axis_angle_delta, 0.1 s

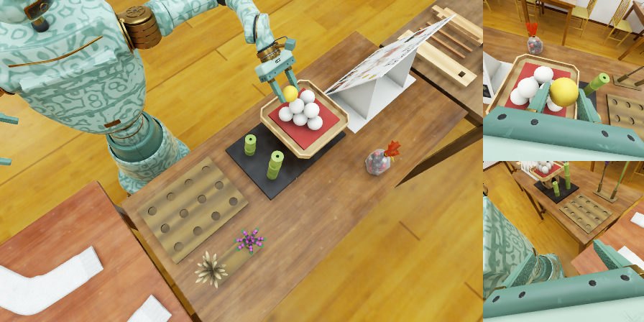R 310 -181 329, 20 71 -68, 97 -25 2, 110. L 444 573 248, 74 20 -64, 26 -97 1, 49. Base. Camera 847 219 945, -35 16 -92, 43 90 0

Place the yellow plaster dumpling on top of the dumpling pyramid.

right position: 0.0 0.0 0.0
left position: 0.5 1.3 -0.1; rotation: -0.50 0.86 0.07 0.2; gripper: 4.6
base: 0.0 0.0 0.0
